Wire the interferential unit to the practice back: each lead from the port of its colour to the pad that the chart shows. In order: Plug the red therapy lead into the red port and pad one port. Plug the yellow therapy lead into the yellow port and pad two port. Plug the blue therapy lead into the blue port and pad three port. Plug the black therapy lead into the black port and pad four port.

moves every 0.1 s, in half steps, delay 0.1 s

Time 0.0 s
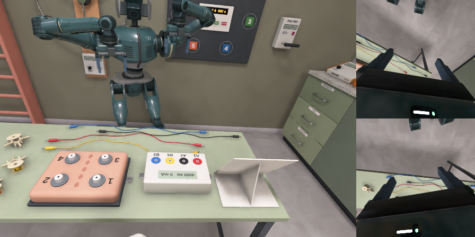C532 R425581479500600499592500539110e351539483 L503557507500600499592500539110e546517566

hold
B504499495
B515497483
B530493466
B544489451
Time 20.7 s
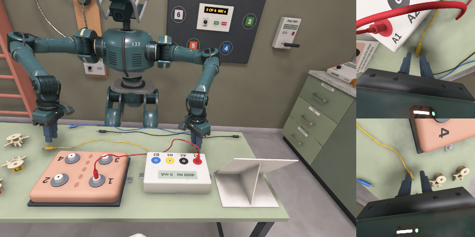C532 R387623393488598485502485401024e342552453 L530627400512599499447507584023e543553470

R472532514513482530500 L497518503522508477500
R482530510512484528500 L497512500520508477500
R493522504509486523500 L497508500514508483500
R499514501506490514500 L500506500510504490500
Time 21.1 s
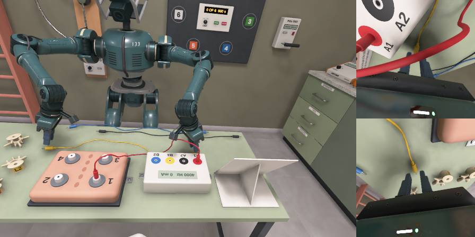C532 R380630396469595491518496402024e347553451 L529631401528595514453501588023e532556462

L501502501504502496500
R499502499
L500500500
hold
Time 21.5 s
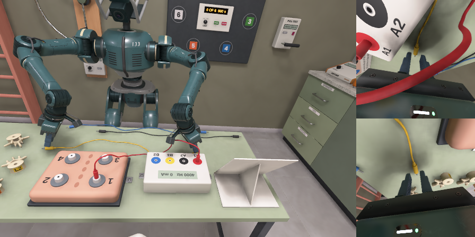C532 R380632396463593492522500403024e350554449 L529631401533593517455500589023e529557460

R501502501 L499502499
R500512500500502500500 L499512501500496500500
R500522497500504500500 L499522501500492500500
R500530497 L500530500500492500500
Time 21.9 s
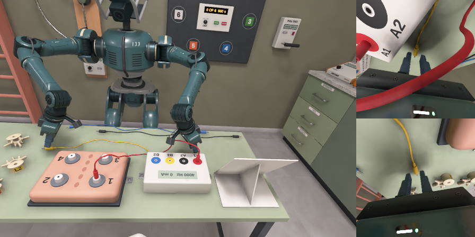C532 R380633396463593492521500402024e350555449 L529633401533593518453500588023e529557460

R501532499500502500500 L500532500500492500500
R501526501500502500500 L499526501
R500518500 L500516500500496500500
L500508500
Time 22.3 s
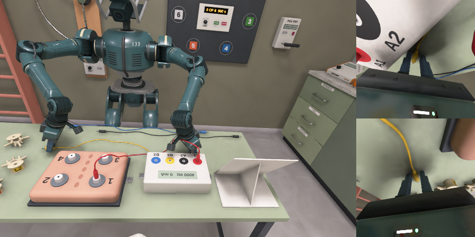C532 R380639396463593493520500402023e351558448 L529639401532593519449500586023e527561459

hold
hold
R500508500500500500477 L500504500500500500477
hold
hold
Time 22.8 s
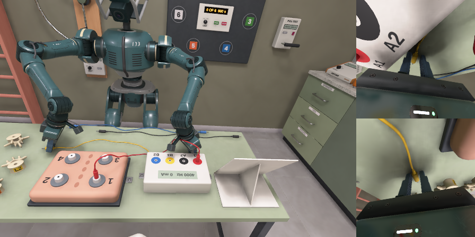C532 R380639396463593492519499402019e351558448 L529639401532593519448500586018e527562458

hold
hold
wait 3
R500500500501502496500 L501500499497500503500
R501492499498506490500 L499494499494500509500
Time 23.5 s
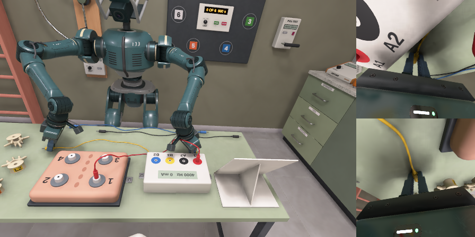C532 R380639396463593492519499402012e352558448 L528639401532593519448500586012e527562458

R506476497494510480500 L497482500487498516500
R510458496491514472500 L494468500482494521500
R513446493491516466500 L491458497479494527500
R518442490490516465500 L489456497478494529500
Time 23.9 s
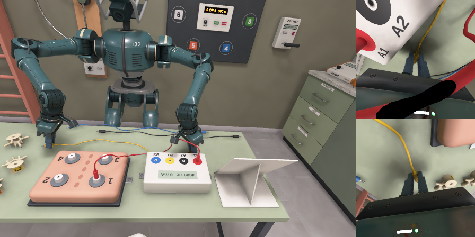C532 R382633395478597490511493401012e346556451 L528634401520597510446502584012e534558463

R524442481490516465500 L486456497478494529500
R525444477491516466500e476484516 L484456496479494527500
R528448471491516466500 L484456493479496527500
R532452467488518466500 L483456492479496527500
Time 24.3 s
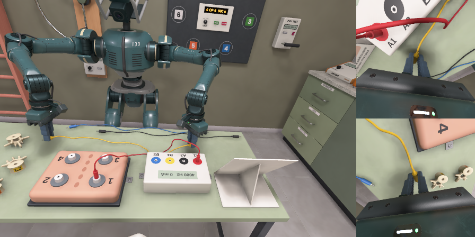C532 R387620391501599485497485401012e338553455 L525625400500600494442505582012e545554472

R535458464488518466500 L480458489478494529500
R535462461490516465500 L476460488478494529500
R536468457490516465500 L476462485476494527500
R536472454488516466500 L474464483478494526500e520500528
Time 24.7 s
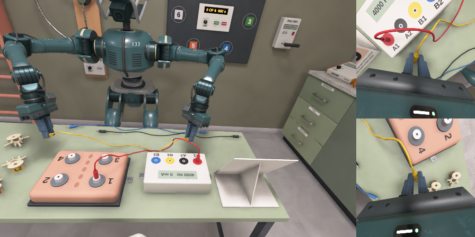C532 R394611384524594476480481404012e336553456 L520616398481596477438506578012e552554480

R539476451488516466500 L471470481479494527500
R538480450490516465500 L469474475478494529500
R539486449490518465500 L467482471478496529500
R538492447488518466500 L467488468476496527500
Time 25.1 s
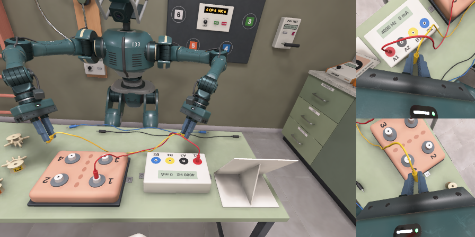C532 R402606373543584466464482409012e337557455 L514609393464585461434506575012e556555485

R538498447488516466500 L467496465478494526500
R538502447488516466500 L471502464479494527500
R536506446488516466500 L473508462478494529500
R536510446490516465500 L475514462476494527500
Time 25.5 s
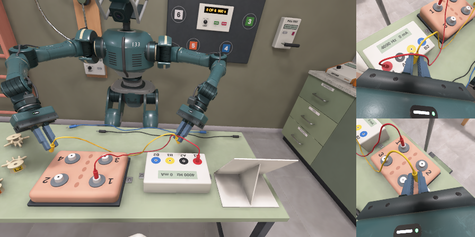C532 R410606362557568454449486415012e340564453 L508608385451569447430505571012e556560486

R530516449490518465500 L480518463476494527500
R526520456488518466500 L484518468478494526500
R521520464488516469500 L488518475479494524500
R514518472491512475500 L491514480482496521500
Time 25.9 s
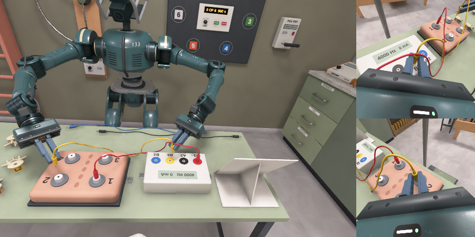C532 R416609352566548442436495423012e346575451 L504612378442549435426502568012e556570485

R508512480494508480500 L494510486487498516500
R506508489496506487500 L497506492493498510500
hold
hold
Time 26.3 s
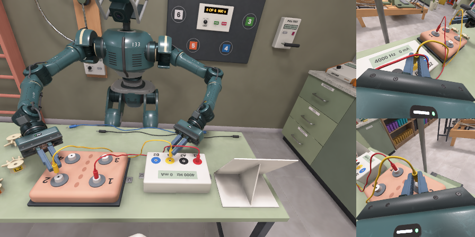C532 R418611348568538437432500427012e350583451 L503614375439538430425500566012e554579485

hold
hold
R500504500 L497506500
R499510499 L499514499
R501514499 L497516497
